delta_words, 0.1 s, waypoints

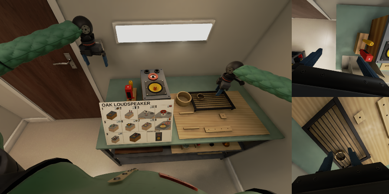R 528 637 565, -1 100 0, -32 0 -95, 46. L -303 426 611, 0 100 0, 99 0 -13, 110. Base. Camera 781, 0 78 63, 100 0 0

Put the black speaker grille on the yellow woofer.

R left 1 down 12 ccw 5 L left 1 tipaway 0 B500500500
